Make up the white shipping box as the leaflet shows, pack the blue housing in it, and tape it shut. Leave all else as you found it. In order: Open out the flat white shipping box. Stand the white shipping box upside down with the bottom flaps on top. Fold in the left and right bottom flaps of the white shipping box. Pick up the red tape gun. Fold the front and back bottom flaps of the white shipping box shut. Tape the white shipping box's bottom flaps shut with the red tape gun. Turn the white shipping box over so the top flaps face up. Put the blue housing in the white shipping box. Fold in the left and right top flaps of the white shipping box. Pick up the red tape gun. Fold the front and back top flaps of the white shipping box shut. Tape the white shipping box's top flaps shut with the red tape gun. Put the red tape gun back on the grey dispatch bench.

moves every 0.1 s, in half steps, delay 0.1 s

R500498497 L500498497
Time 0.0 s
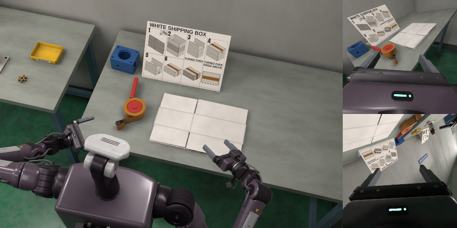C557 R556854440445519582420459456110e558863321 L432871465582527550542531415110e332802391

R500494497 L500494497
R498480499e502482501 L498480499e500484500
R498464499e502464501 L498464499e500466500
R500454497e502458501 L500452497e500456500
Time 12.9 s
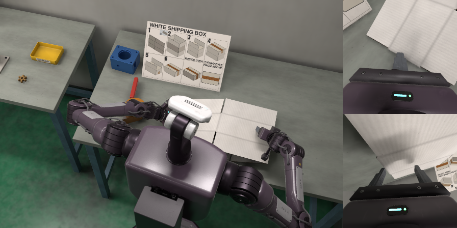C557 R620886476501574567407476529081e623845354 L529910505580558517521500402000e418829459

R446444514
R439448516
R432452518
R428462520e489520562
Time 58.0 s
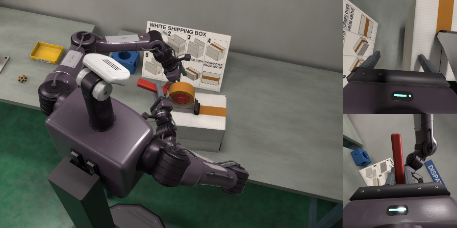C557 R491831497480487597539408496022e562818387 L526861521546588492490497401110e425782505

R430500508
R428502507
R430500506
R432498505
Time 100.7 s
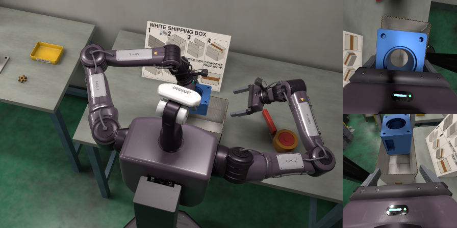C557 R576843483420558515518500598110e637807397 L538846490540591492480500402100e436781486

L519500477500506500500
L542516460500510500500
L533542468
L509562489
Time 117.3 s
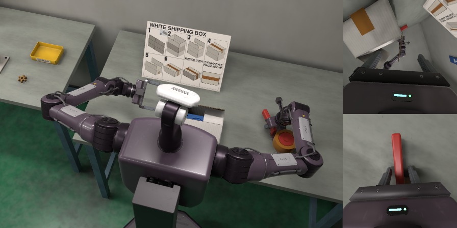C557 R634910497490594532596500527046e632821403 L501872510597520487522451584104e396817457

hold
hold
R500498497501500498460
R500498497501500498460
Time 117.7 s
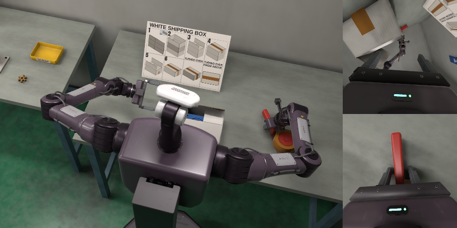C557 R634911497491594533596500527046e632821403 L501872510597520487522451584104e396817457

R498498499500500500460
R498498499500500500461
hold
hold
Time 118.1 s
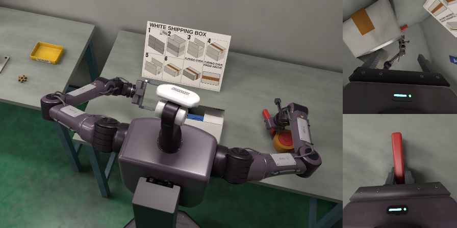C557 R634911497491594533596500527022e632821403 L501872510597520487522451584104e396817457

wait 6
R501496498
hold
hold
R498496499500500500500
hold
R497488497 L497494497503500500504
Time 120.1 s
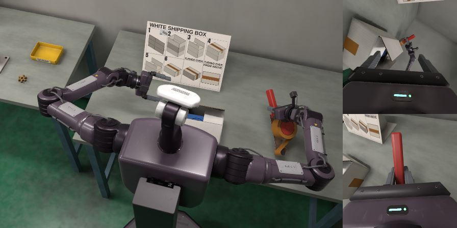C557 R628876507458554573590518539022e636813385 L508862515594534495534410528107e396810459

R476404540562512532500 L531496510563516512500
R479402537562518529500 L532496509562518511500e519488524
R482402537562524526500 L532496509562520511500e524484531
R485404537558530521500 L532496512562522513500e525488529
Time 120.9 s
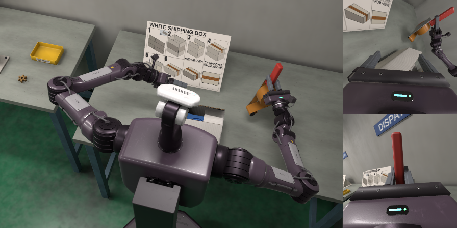C557 R622839523485470594596519521022e627834384 L523861520585553507543439434107e405805470

R497488500506506502500 L536494501558528518500
L535494499555530518500
L534494497554532520500
L536494494551530520500
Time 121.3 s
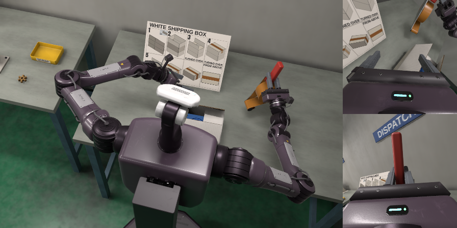C557 R622838523488468594596520519022e627835384 L532860521578561513530481407110e412802476

R497496497 L557488483535522514500
L578484470518512507500e568486537
L589482457507504504500e571492534
L588482449e572496530
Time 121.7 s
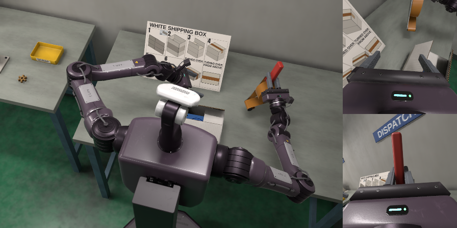C557 R622838523488468594596520519022e626835384 L548857515575565515520500402110e425799483

L584482448
L573482454
L544488469
L519494484
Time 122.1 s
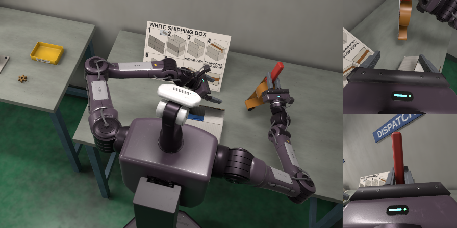C557 R622838523488468594596520519022e627835384 L565854506575565516520500402110e438798487

L504496493
hold
hold
hold
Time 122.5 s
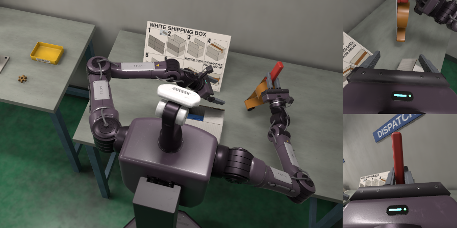C557 R622838523488468594596520519022e627835384 L565854506575565516521500402110e439799487

hold
hold
R494494498 L496496499
hold
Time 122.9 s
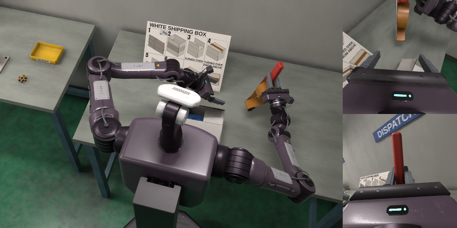C557 R622838523488468594596520519022e627835384 L565854506575565515520500402110e439799487

L494496498
hold
hold
hold
B499503497
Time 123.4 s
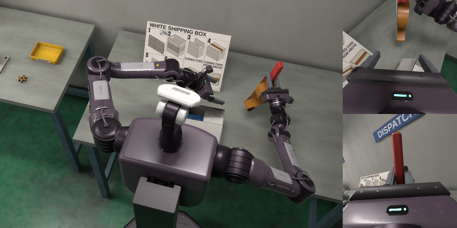C557 R622838523488468594596520519022e627835384 L565854506575565516520500402110e438798487

B497511489
B495524478
B492536466
B490546457
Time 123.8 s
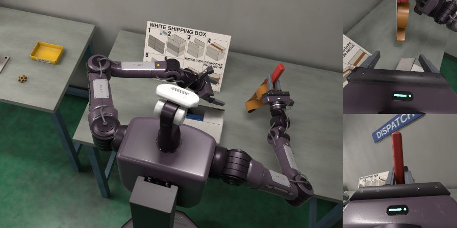C557 R622839517492468594597520515022e617835376 L565854503575565512516500401110e435798492

B488553451
B488558446
B488559443
B488558444
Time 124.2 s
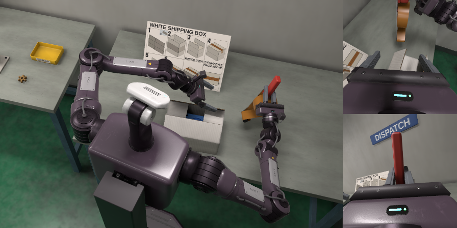C557 R615838498507468594598519499022e588835360 L556853494577564500500500400110e428798504

B489555447
B490550452
B491542461
B493531471
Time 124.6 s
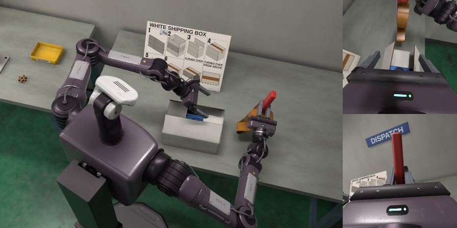C557 R608838481522468592597519484022e561835350 L549854486575564488484500401110e425798515

B495519481
B498508492
hold
hold
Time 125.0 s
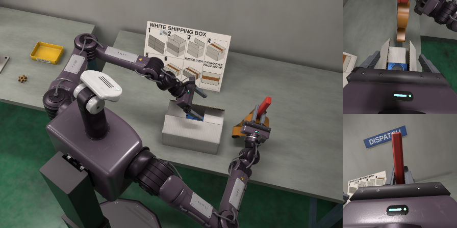C557 R605838477527468591596519479022e554835348 L547853484575564484479500402110e424798518

hold
hold
hold
hold
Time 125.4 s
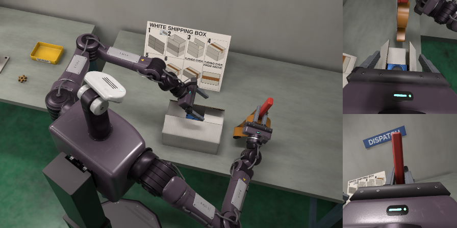C557 R606838477526468591596520479022e555835348 L547854484575565484479500402110e423798518

hold
hold
hold
R486520504
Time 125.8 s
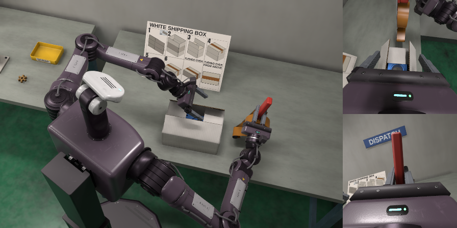C557 R606838477526468591596520479022e555835348 L547854484575565484479500402110e424798518

R478542507
R481534507500498500500
R492512503
R496502499
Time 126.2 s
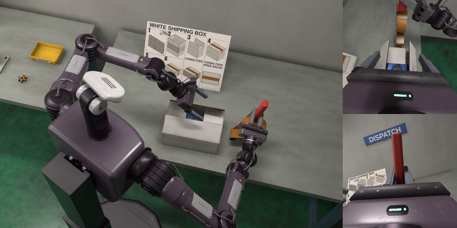C557 R603845478526468591596520480022e553839350 L547854484575565484479500402110e424798518

R496498499
hold
hold
R492496501 L490522502
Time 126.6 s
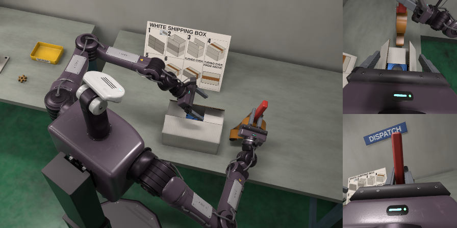C557 R603846478526468591596519480022e553839350 L547854484575565484479500402110e424798518

R486496501 L486546504
R482496503 L485556505
R485494503 L485554505501500498470
R486494501 L487552502
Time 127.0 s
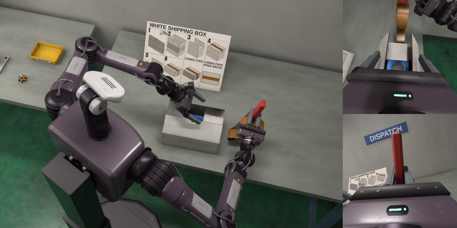C557 R601846479526468591596520480022e552839350 L545865485575564484479500402110e422804518

R485496503 L494550500500500500460
R485496503 L497546497498500499460
R486496504 L496550499500500500460
R486496504 L496552499500500503490
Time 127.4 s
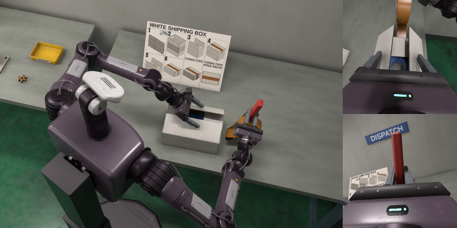C557 R598846479526468591596519480022e552840349 L545875485576564484479500402086e422810517

R486496504 L496550499499500502460
R485496503 L493550499499500502472
R485496503 L492548501500500503500
R480498504 L490538499
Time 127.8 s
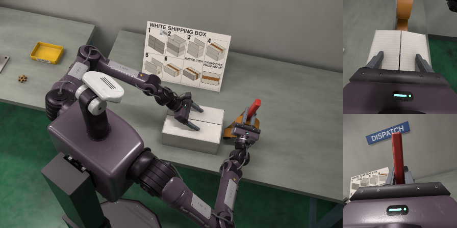C557 R595845480526468591596519480022e551840349 L545882485577562484479500402085e423814516

R476498506 L490528499
R476498506
R478498507
R482498506
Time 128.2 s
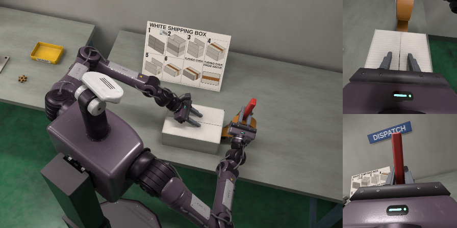C557 R591845480525468591596516479022e551841349 L545882485577561484479500402044e423814516

hold
hold
hold
R492484503
R492470503
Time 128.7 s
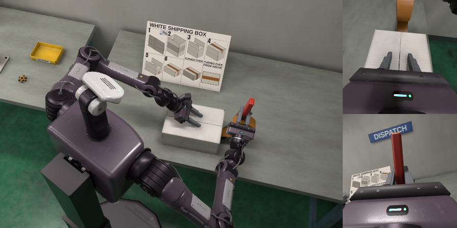C557 R590845480525468591597515479022e551840349 L546882485577561484479500402044e422814516

R492458503
R492454503
R489452504502498507500
R486452504502498504500e512480495
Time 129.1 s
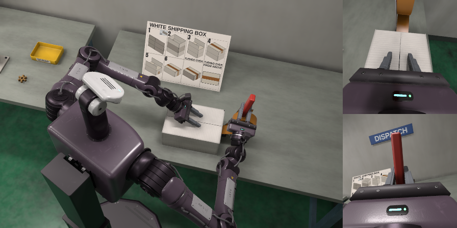C557 R590837481524468592597515479022e553836347 L546882485577561484479500402044e422814516

R474456506501500498500
R458462512499500492500
R440476515496500483500
R428486517495498478500 L487522502502500510526
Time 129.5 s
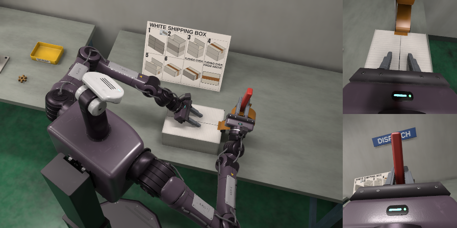C557 R583829482522467592597509479022e555833346 L545882485577561484479500402044e422814516

R426494516494498476500 L484496513502500513500
R432498515494500476500 L480468530504500517540
R432500515495500478500 L474462559505500522540
R427502514495498478500 L461478583507500529540e503442508
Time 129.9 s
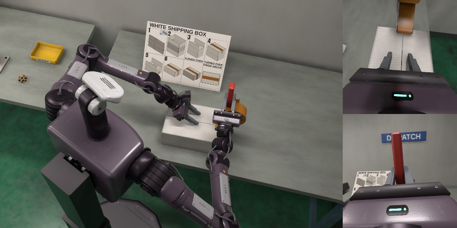C557 R568827486517467593597490479022e554835347 L542878490571568485479500402055e421807517

R416512515492498472500 L457492594508500531536e512444505
R408524519492500467500 L457498597508500531533e516456500
R407534520492500467500 L459504594507500529500
R405540522489498470500 L464514585505500528500
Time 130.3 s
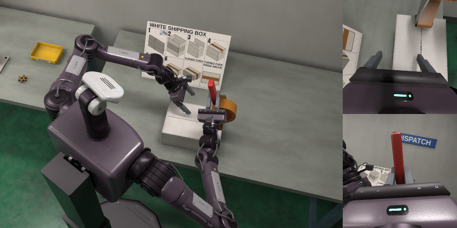C557 R550828489509468594592465480022e553839350 L533877511554584489479500402110e424797518

R407544520489498472500 L479538556503500518500
R407546520490498475500e485532530 L496550526
R405544519491500477500e483532533 L499538507
R405540519493500478500
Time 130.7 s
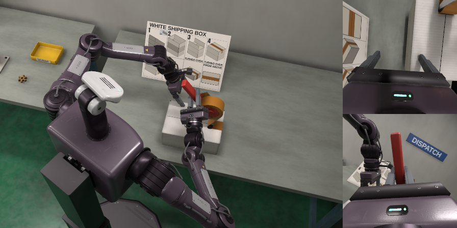C557 R530834494500473596577439483022e551844356 L529883521545589489479498402110e428798517

R408538522491498477500
R412536523492498475500
R429534518494500476500
R446534511494500479500
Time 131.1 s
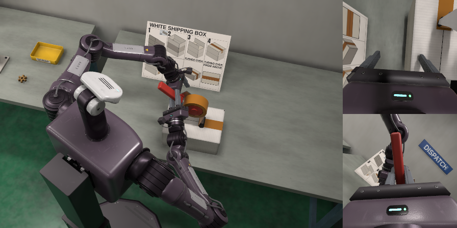C557 R510842498494479598561422487022e546851363 L529883521545589487479496402110e428798517

R454534508494498482500
R455534509494498482500
R454536511494500482500
R451532511496500483500
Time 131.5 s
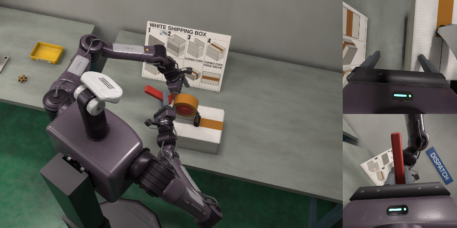C557 R499849500491485598545411491022e542854367 L529883521544589487479496402110e428798517

R444520513497500492500
R436506514
R433500514500500506500e460528534
R430500514e459526536
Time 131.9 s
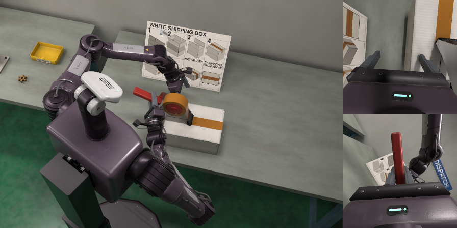C557 R486853503490487599538408492022e535860373 L529883521544589487479496402110e428798517

R432500515
R435498515
R441490513501500511500
R453480509503500515500
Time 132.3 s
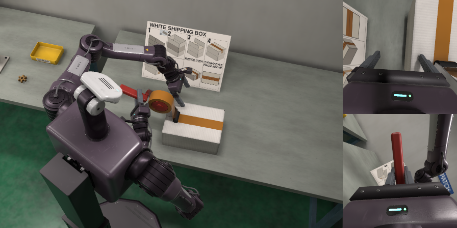C557 R471852506490487599539408492022e524865380 L529883521545589487479496402110e428798517

R459480508503500515500
R466484506504500514500
R476494503502500510500
R486502504502500504500
